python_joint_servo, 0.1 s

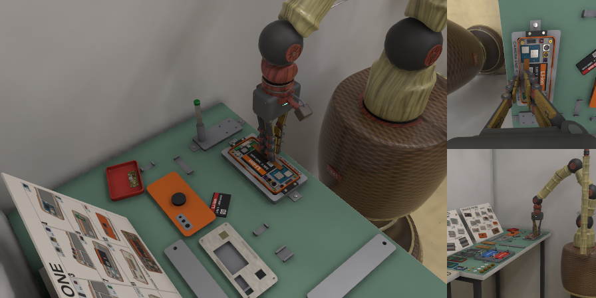R joints 1 -11 34 113 0 43 83, 436 -2 887, 1 0 -100, 99 11 1, 15. Torso joints 94. Base. Camera 843 512 1567, -33 -61 -72, -86 51 -4
arm.servo_j([0.009, -0.193, 0.600, 1.967, 0.005, 0.753, 1.444])
arm.gripper.move(0.015)
torso.move(0.094)
base.move(0.000, 0.000, 0.000)

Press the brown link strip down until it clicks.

arm.servo_j([0.008, -0.191, 0.589, 1.958, 0.004, 0.784, 1.444])
